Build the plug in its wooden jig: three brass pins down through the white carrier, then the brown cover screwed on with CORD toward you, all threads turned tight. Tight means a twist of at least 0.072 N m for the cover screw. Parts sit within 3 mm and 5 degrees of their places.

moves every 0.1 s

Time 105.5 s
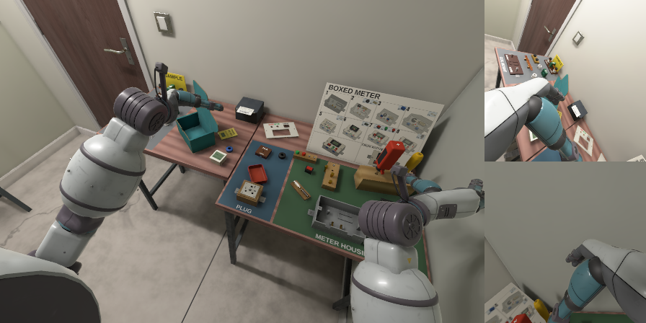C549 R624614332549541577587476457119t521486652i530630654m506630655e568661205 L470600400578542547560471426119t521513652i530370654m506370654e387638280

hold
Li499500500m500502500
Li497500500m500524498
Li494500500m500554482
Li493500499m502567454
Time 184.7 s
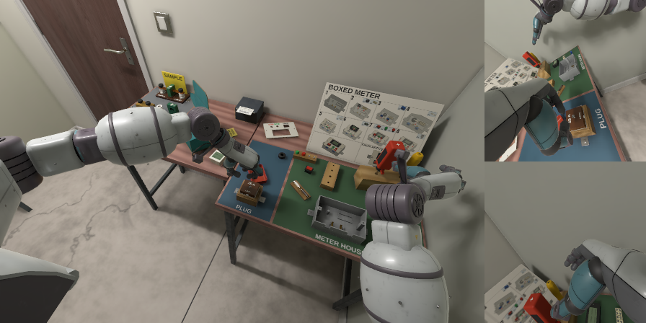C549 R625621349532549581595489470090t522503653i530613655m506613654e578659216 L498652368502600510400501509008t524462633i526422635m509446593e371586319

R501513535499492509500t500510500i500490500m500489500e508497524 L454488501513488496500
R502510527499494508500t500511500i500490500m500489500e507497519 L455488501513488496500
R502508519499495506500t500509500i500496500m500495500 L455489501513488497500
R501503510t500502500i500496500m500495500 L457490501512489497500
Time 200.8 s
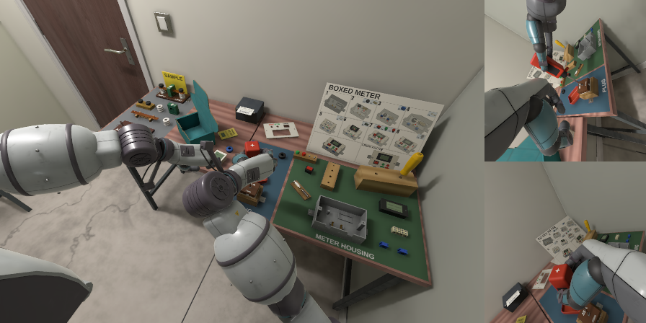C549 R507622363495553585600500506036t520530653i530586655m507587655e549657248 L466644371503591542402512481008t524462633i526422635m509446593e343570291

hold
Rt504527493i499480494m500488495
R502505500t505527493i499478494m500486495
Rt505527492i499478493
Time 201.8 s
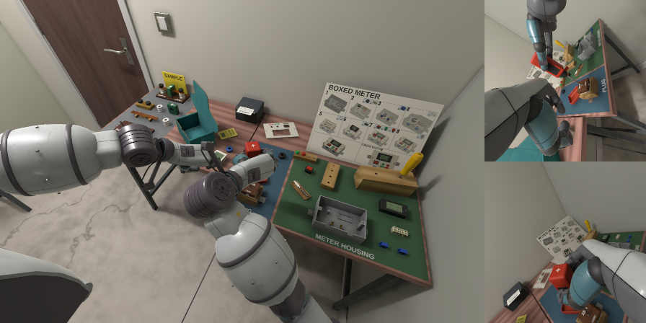C549 R507622363494553585600500507036t520531652i530586655m506588655e550658247 L466644371503591542402512481008t524462633i526422635m509446593e343570291

R501501501t506530491
R501500501e498498504
R500499501e499498505
R500498501
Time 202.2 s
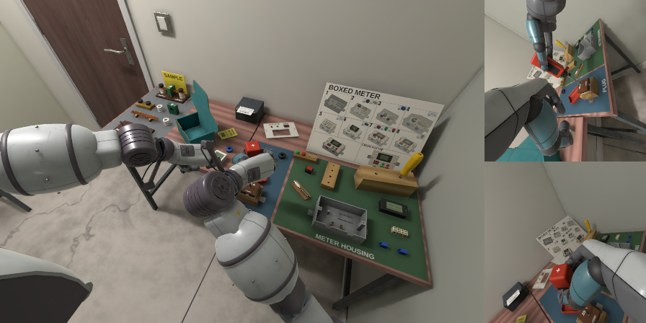C549 R507622363494553585600500507036t519531652i530586655m506588655e550657248 L466643371503591542402512481008t524462633i526422635m509446593e343570291

hold
R501498500t507529492i499477493
hold
Rt508528492i499478493m500486495
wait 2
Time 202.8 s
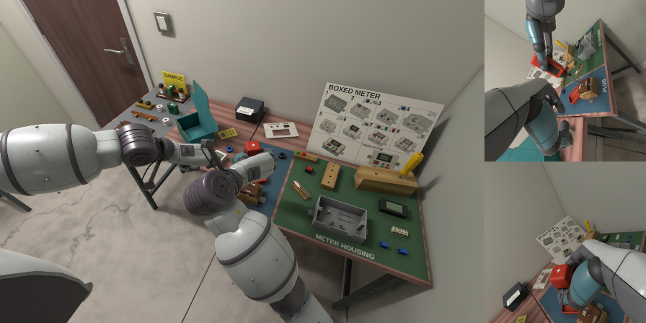C549 R507622363494553585600500507036t519531652i529586655m505588655e550657249 L466643371503591542402512481008t524462633i526422635m509446593e343570291

R501498498500497500500t509527493
R502498499500491500500
R503499499500488500500
R503500499500488500500i500480494m501488495e527500494
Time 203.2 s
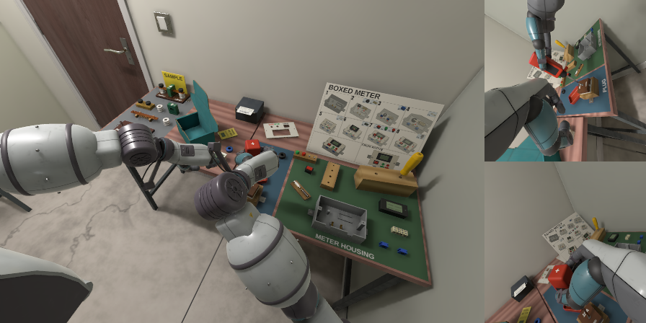C549 R508621364483553583598500520036t523529653i529585654m505585654e556658247 L466643371503591542402512481008t524462633i526422635m509446593e343570291

R502500499500488500500t504529492m501491496
R501500500500488500500i500482495m501492497
R501501500500492500500
hold
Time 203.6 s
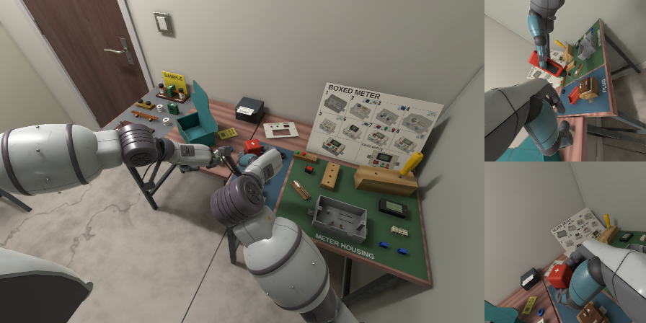C549 R508621364472553580594500533036t523529653i529585654m506585653e565657245 L466644371503591542402512481008t524462633i526422635m509446593e343570291

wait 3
R500500500
R500499500
R500498500t502530491i500481494
R500496500
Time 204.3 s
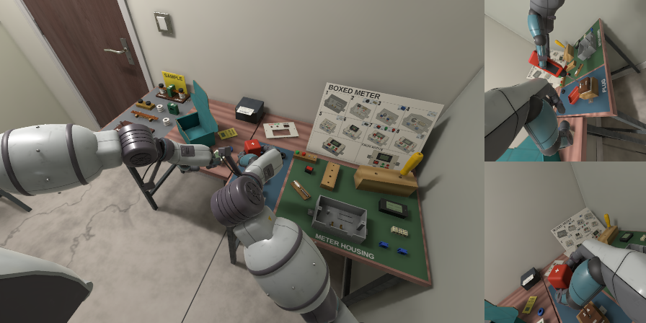C549 R508621363472553580594500533036t523529653i529585654m506585653e565657245 L466644371503591542402512481008t524462633i526422635m509446593e343570291

R500494500
R501492500
R504488500e500498508
R509481500500502500500e500497511
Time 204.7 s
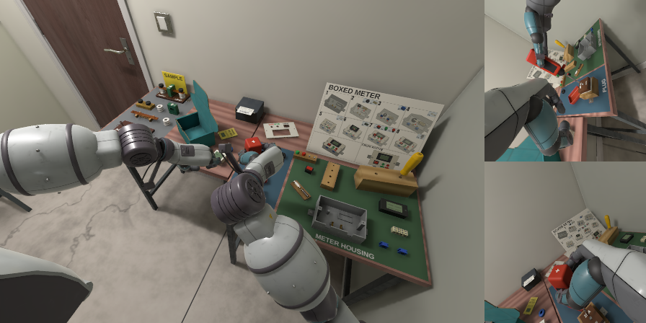C549 R508618363472553580594500533036t522529653i529585654m506585653e565657246 L466644371503591542402512481008t524462633i526422635m509446593e343570291

R518473499499505500500e498496514
R527467496499507501500e497495516
R537470490497509501500e500496512
R545476486496510502500e503497508
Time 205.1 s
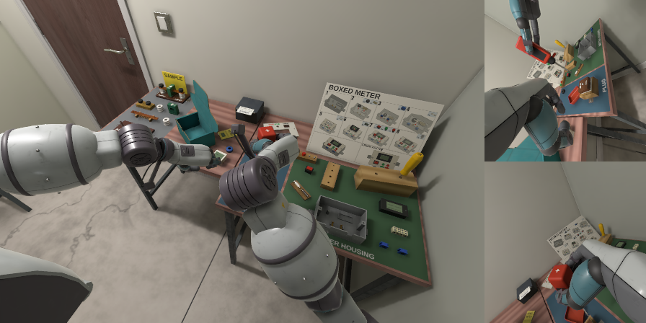C549 R519607361479554581597502524036t522529653i529585654m506585653e565655252 L466644371503591542402512481008t524462633i526422635m509446593e343570291

R548477484496511502500t502531491i501480494m500490497e504496508
R549479484495512502500e505496510
R549479484495512501500e506494513
R548478485495512501500e495497510
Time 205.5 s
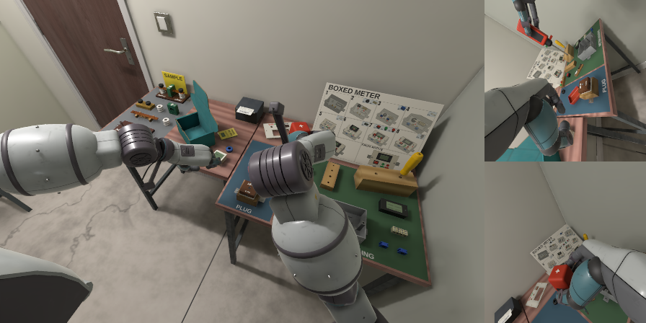C549 R537599356488558580599506511036t521529653i530585654m506586654e567653256 L466644371503591542402512481008t524462633i526422635m509446593e343570291

R548480485495512501500t503529492i499481495e472502504
R549479485496512502500e457504503
R550482486496512501500e459501506
R551484489496512501500e471497511
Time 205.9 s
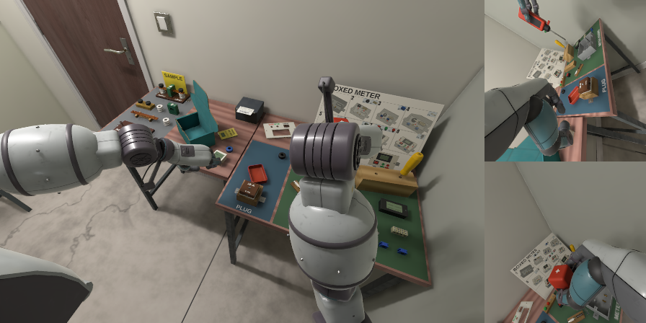C549 R560590349499563577599509493036t521529653i529585654m505586654e554654257 L466644371503591542402512481008t524462633i526422635m509446593e343570291

R553488494497511500500t504528493i500482495m501491497e488495513
R555492498498510500500
R556498502499508499500e520497508
R555501507500507498500t503527493e527498503
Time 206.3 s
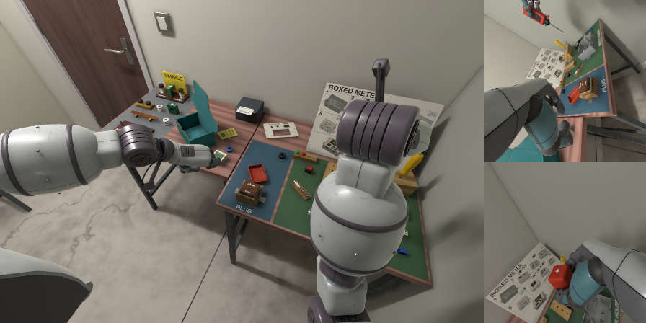C549 R582587347508566575598510480036t521529653i529585654m506586654e554652262 L466644371503591542402512481008t524462633i526422635m509446593e343570291

R553508513501505498500e530501494
R549513519502503497500t503526493i500483495e534502486
R545520524504501497500e530505479
R541525528505500496500e527506476
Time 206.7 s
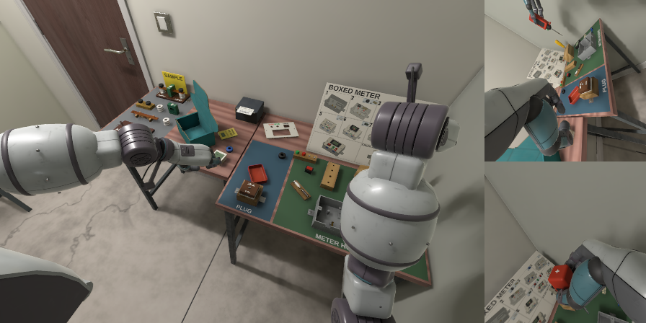C549 R602592355514564576597507476036t521529653i530585654m506586654e566652258 L466644371503591542402512481008t524462633i526422635m509446593e343570291

R538529530505498496500e542503471
R536528531505497496500e551499471
R537529531506497496500e539498475
R535530531506497496500e522500480
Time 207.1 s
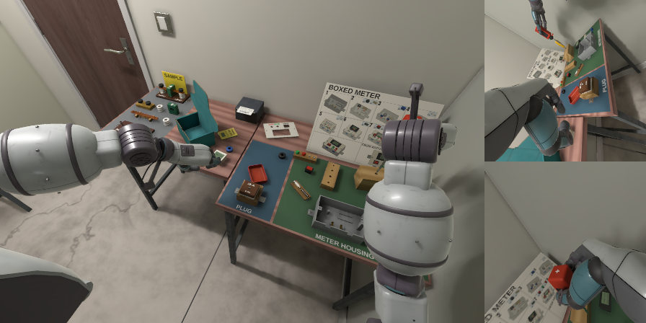C549 R618603368515558580598503480036t521529653i530585654m506586654e582653248 L466644371503591542402512481008t524462633i526422635m509446593e342570291

R528530526505497496500e513501483
R521526520504498497500e509501486
R511524510e503503487
R504519503e499503489
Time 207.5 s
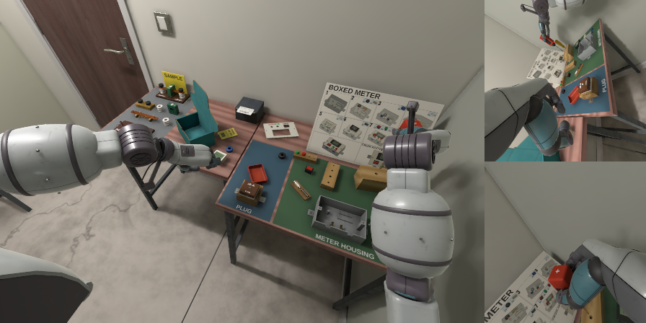C549 R627614377514554583599500483036t521529653i530585654m506586654e586653242 L466644371503591542402512481008t524462633i526422635m509446593e343570291

R500512500
hold
hold
hold
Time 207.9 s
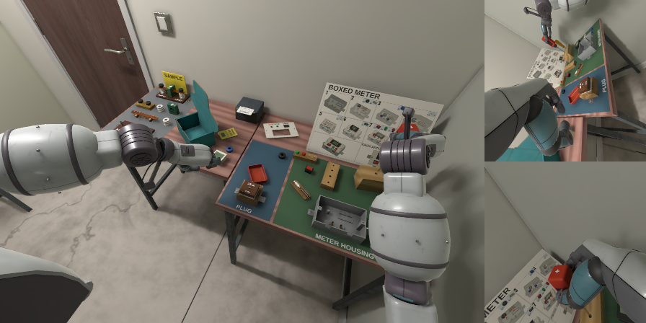C549 R627617377514553583599500483036t521529653i530585654m506586654e585654241 L466644371503591542402512481008t524462633i526422635m509446593e343570291

hold
hold
R500503499
R500506498t504527493
R500508499
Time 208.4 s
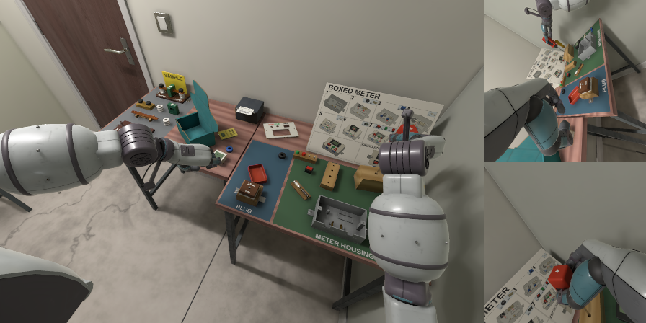C549 R627619377514553583599500483036t521529653i530585654m506586654e585654240 L466644371503591542402512481008t524462633i526422635m509446593e343570291

R500506499
R500503500
hold
hold
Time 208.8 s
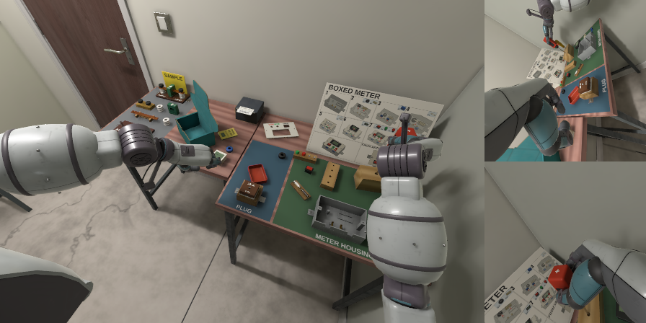C549 R627621377514553583599500483036t521529653i530585654m506586654e584654239 L466644371503591542402512481008t524462633i526422635m509446593e343570291

hold
R499507499
R499515499
R500522499e498504488
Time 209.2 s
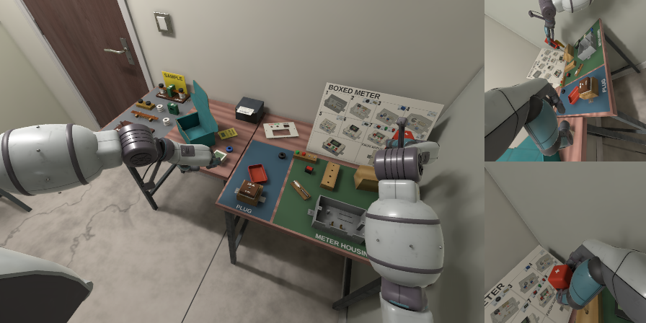C549 R627624377514553583599500483036t522529653i530585654m506586654e583655238 L466644371503591542402512481008t524462633i526422635m509446593e343570291

R500523500e499503488
R500524500e498503489
R499519500
R500515499
